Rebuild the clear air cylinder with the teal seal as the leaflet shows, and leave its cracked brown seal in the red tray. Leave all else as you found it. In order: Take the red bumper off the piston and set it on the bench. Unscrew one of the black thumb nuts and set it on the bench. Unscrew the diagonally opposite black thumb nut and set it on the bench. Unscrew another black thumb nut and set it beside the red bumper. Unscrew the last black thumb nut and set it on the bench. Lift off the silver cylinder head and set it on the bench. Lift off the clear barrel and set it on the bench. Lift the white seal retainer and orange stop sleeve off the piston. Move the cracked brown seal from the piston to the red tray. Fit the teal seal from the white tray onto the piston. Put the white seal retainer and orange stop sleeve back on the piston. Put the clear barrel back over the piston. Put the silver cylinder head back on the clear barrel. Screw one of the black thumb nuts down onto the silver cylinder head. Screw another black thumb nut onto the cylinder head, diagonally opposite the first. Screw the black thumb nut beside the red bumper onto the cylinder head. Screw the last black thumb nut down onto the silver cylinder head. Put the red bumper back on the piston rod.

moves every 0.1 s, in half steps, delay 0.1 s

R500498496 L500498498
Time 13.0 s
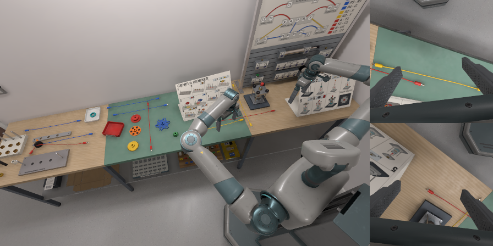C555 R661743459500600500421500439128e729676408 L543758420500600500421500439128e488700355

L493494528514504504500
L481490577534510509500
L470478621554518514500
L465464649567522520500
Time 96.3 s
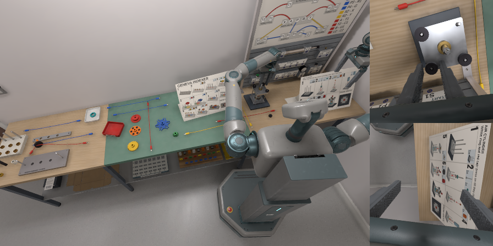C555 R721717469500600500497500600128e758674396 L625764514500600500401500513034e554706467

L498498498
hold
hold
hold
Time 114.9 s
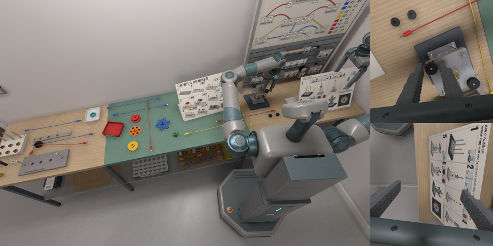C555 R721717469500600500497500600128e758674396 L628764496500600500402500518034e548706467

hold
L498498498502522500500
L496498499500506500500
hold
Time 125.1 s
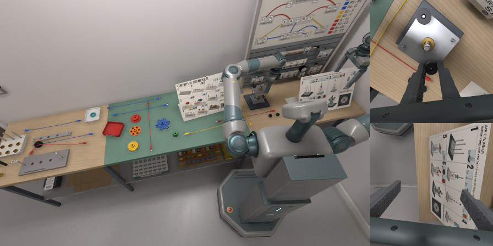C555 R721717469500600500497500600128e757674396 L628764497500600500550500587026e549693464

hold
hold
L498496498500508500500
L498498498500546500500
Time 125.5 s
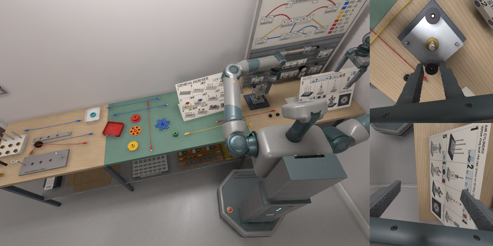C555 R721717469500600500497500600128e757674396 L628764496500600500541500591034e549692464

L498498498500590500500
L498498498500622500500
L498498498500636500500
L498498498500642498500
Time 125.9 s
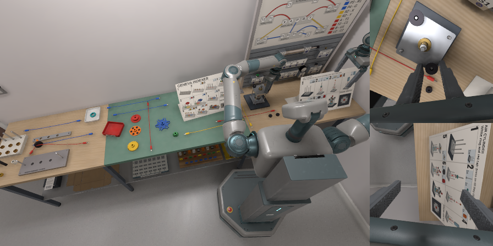C555 R721717469500600500497500600128e757674396 L628764496500600500579500561034e549695465

L498498498500644500500
L498498498500644500500
L498500498500644500500
L498498498500644500500
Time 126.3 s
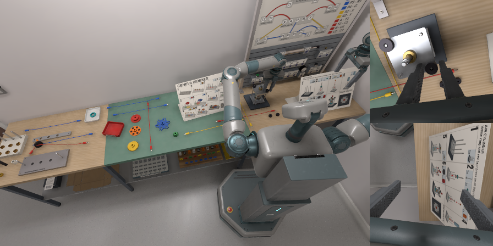C555 R721717469500600500497500600128e757674396 L629764496500600500600500494034e549698466

L498498498500644498500
L496498497500644500500
L496498497500642500500
L498498498500642500500
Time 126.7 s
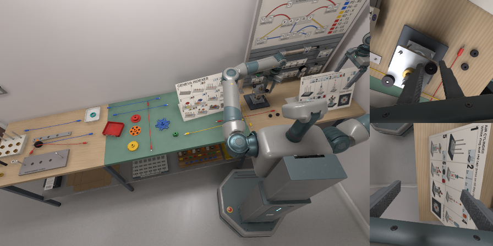C555 R721717469500600500497500600128e757674396 L629764496500600500564500423034e549701466

L498498498500644500500
L498498498500644500500
L498498498500644500500
L498498498500644500500
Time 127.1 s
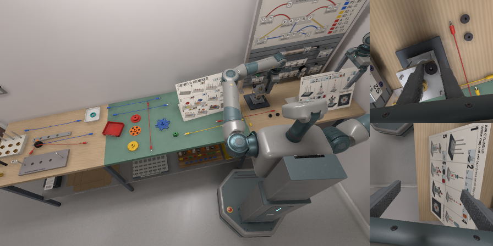C555 R721717469500600500497500600128e757674396 L628764496500600500488500401034e549703467

L498498498500644500500
L498498498500644500500
L496498497500644500500
L498498498500644500500
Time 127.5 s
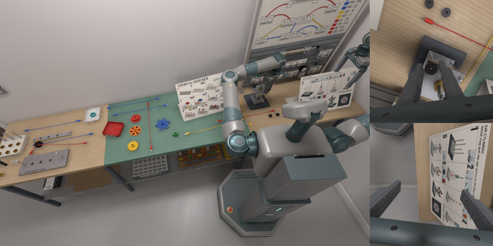C555 R721717469500600500497500600128e757674396 L629764496500600500420500440034e549705467

L498498498500642500500
L498498498500642500500
L498498498500636500500
L498498498500598500500
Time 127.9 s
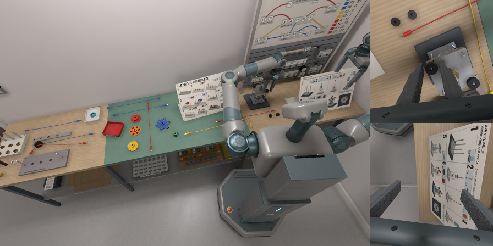C555 R721717469500600500497500600128e757674396 L629764496500600500404500527034e549707467

L498498500502556500500
hold
L496498497
L496498497500500500500
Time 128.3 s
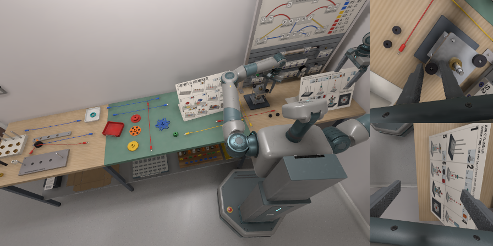C555 R721717469500600500497500600128e757674396 L629764496500600500418500557034e549707467

L496498497500500500466
hold
hold
hold
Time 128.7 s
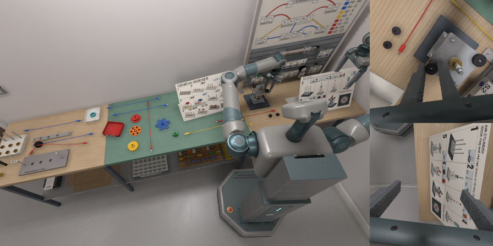C555 R721717469500600500497500600128e757674396 L628764496500600500418500558025e549707467

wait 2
L498498498500454500500
L498498498500408500500e504490499
L498498498500374500500
L498498498500362500500
L498498498500358500500
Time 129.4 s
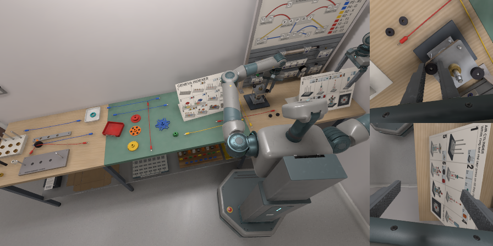C555 R721717469500600500497500600128e757674396 L629764496500600500403500522025e549706467

L498498498500356498500
L498498498500356498500
L496498497500356500500
L496498497500356500500
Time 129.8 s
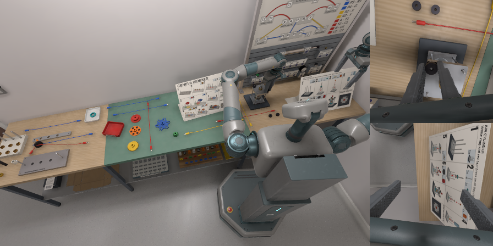C555 R721717469500600500497500600128e758674396 L629764496500600500416500445025e549704467

L496498497500356500500
L496498497500356498500
L496498497500356500500
L496498497500356500500
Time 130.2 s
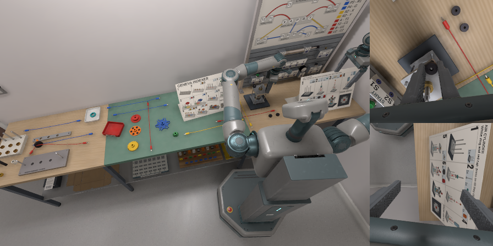C555 R721717469500600500497500600128e758674396 L629764496500600500483500401025e549703467

L496498497500356500500
L496498497500356500500
L496498497500356500500
L496498497500356500500
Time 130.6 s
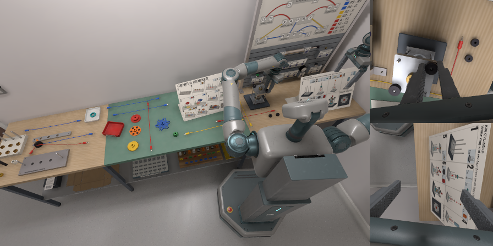C555 R721717469500600500497500600128e758674396 L629764497500600500560500420025e548701466

L497498495500356500500
L497498495500356500500e507482497
L497498495500356500500
L497498495500358500500
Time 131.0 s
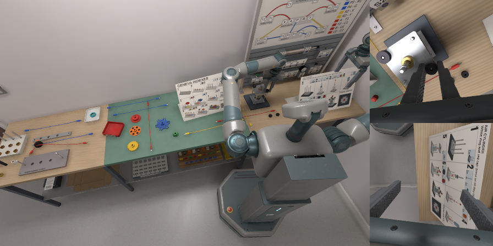C555 R721717469500600500497500600128e758673396 L629764497500600500600500500025e549697466

L497498495500358500500
L499498496500356500500
L499498496500364500500
L498494498500402500500
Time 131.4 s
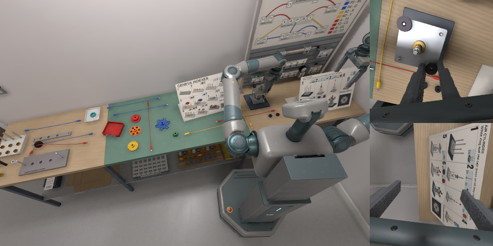C555 R721717469500600500497500600128e758673396 L628764497500600500576500565025e549695465

L498492498500446500500
L498490498
hold
hold
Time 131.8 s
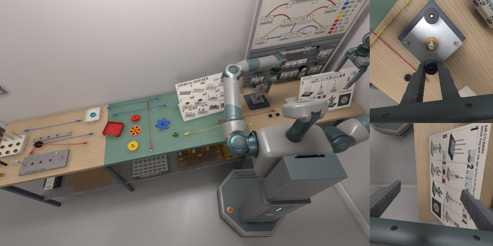C555 R721717469500600500497500600128e758673396 L628763496500600500542500591025e549692465

hold
hold
L496476497
L489454494500508500500
L455446481500540500500
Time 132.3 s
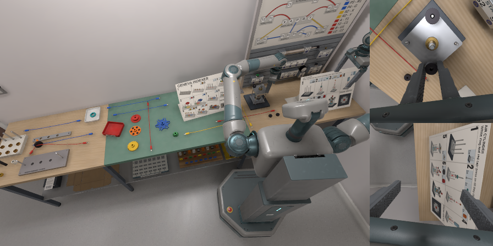C555 R721717469500600500497500600128e758673396 L628762496500600500542500591025e549692464

L417454465500576500500
L383476454500608500500
L369496450498626500500
L367522449498634502500
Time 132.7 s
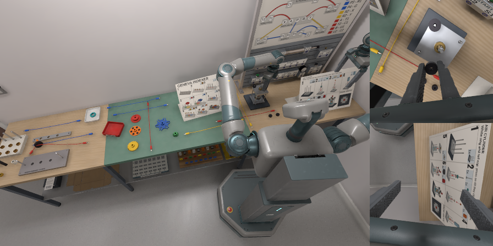C555 R721717469500600500497500600128e758673396 L618755492500600501570499572025e537689463

L375544451498638502500e373546483
L385570453500638502500
L392588456500638502500
L398602460500638502500
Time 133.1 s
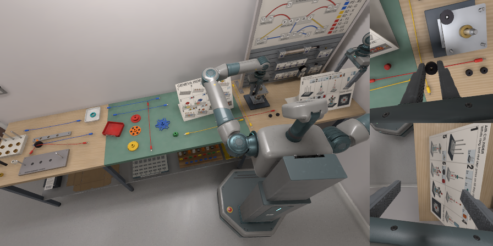C555 R721717469500600500497500600128e758674396 L598761485500600501600500503025e516695461

L403610463498636502500
L409612464498632502500
L417610465498620500500
L436600473500594500500e438560472
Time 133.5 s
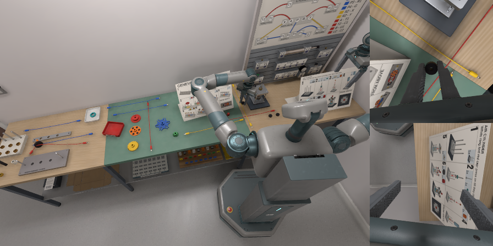C555 R721717469500600500497500600128e758674396 L582778479500600500574500432025e500709457

L457588481500564500500
L476576489500536500500
L489562494500518500500
L494544497
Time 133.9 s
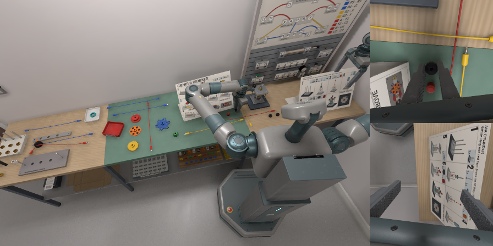C555 R721717469500600500497500600128e757675396 L573794476500600500538500407025e492718453

L496522497500502500513
hold
hold
hold
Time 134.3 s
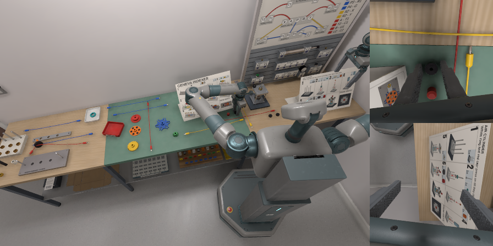C555 R721717469500600500497500600128e757674396 L573800475500600500535500406038e491722453

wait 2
L498476498
L502450500500506500500
L514420513502532500500
L529402528500566500500
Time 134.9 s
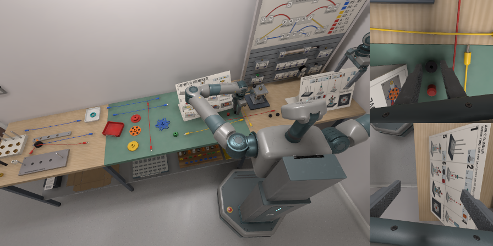C555 R721717469500600500497500600128e757674396 L573794476500600500530500405038e492718453

L546396546500598500500
L557398554500620500500
L560402559500630500500
L560402559500634500500e572452526
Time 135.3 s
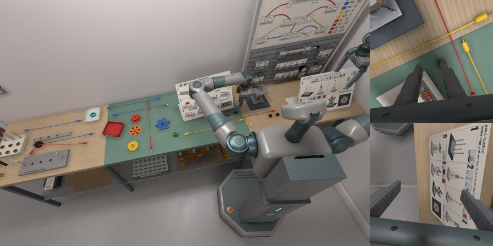C555 R721717469500600500497500600128e757674396 L580779483500600500479500402038e498712456

L560406559500632500500
L560406559502632500500
L562414559502630500500
L563422561502630500500
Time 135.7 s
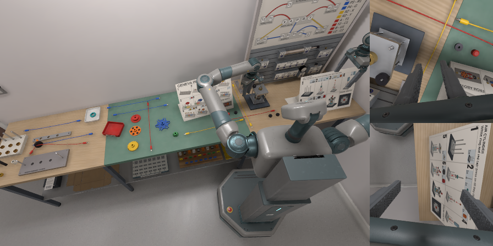C555 R721717469500600500497500600128e757674396 L592762494500600500413500450038e514703461

L567438564500628500500
L570456569500626500500
L566480566502614500500
L553506551502588500500
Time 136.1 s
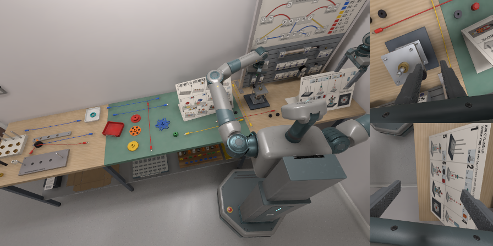C555 R721717469500600500497500600128e757674396 L602754504500600499401500511038e526701464

L536522536502558498500
L517520518502530498500
hold
hold
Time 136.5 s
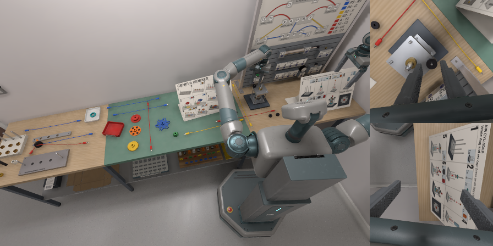C555 R721717469500600500497500600128e757674396 L608757510500600499410500543038e536703466

hold
hold
L498512500
L496528499
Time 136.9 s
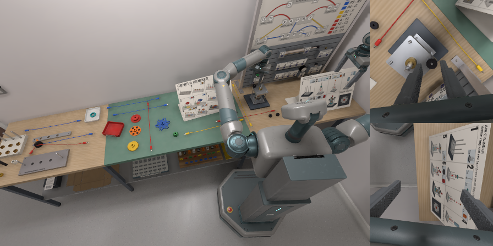C555 R721717469500600500497500600128e757674396 L608757510500600500410500543038e536703466

L496540497
L496540497
L498530498
hold
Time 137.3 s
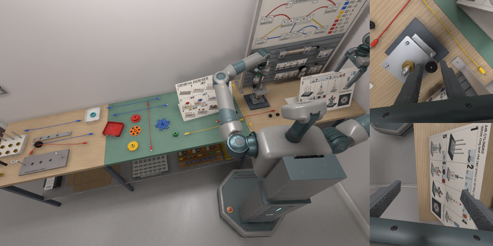C555 R721717469500600500497500600128e757674396 L608763510500600500410500543038e535706466

L498504498
hold
L498498498502500500462
hold
hold
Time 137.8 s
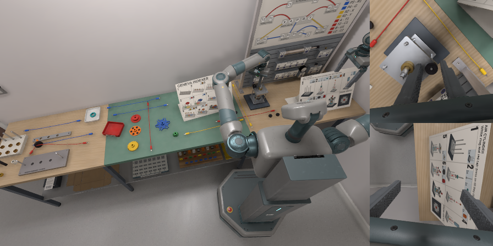C555 R721717469500600500497500600128e757674396 L608765510500600500410500543038e535708467

L498498498500500500500
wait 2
L498498498500456500500
L498498498500410500500
L498498498500376500500
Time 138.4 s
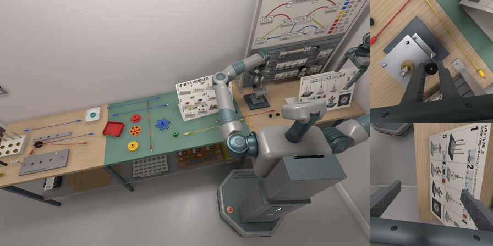C555 R721717469500600500497500600128e757674396 L608765510500600500405500533026e535708467

L498498498500364500500e506490499
L498498498500360498500
L498498498500358498500
L498496498500358498500
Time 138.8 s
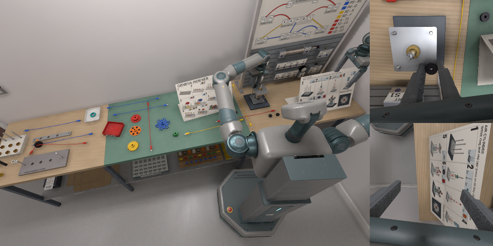C555 R721717469500600500497500600128e757674396 L608765510500600500414500449026e535706466

L498496498500358498500
L498498498500358498500
L498498498500358498500
L498498498500356498500
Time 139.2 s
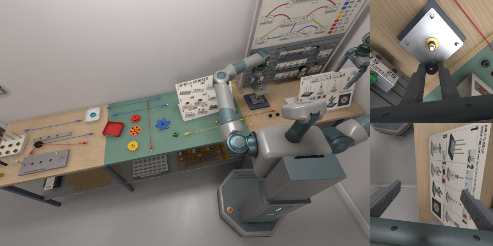C555 R721717469500600500497500600128e757674396 L608765510500600500467500406026e535705466

L498498498500356500500
L498496498500358500500
L498496498500366500500
L498498498500402500500e506490499
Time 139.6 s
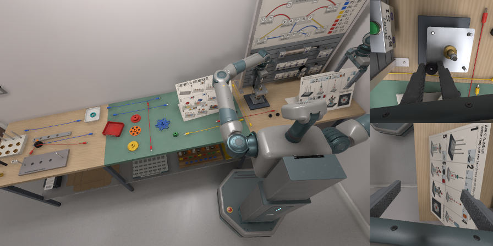C555 R721717469500600500497500600128e757674396 L608764510500600500546500411026e535703466

L498498498502446500510
L498498498500478500509
hold
hold
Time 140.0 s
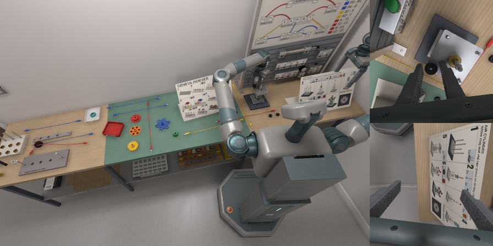C555 R721717469500600500497500600128e757674396 L608764510500600500572500431035e535702466

L496496497502508500500
L496496497502546500500
L498498498500588500500
L498498498500622500500
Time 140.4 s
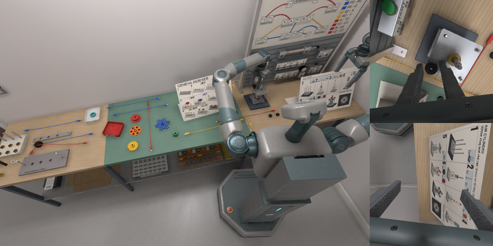C555 R721717469500600500497500600128e757674396 L608764510500600501563501422035e535702466

L498498498500636500500
L498498498500640500500
L496500497500642500500
L498498498500642500500
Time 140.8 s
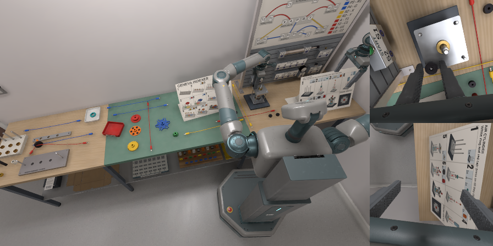C555 R721717469500600500497500600128e757674396 L608764510500600500493500400035e535704466

L498498498500642500500
L498498498500642500500
L498498498500642500500
L498498498500642500500
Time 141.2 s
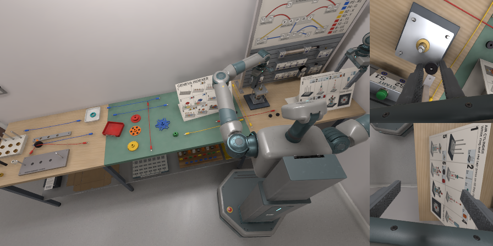C555 R721717469500600500497500600128e757674396 L608764510500600500423500436035e535705466

L498498498500642500500
L498500498502642500500
L498498498502634500500
L496498497502598500500
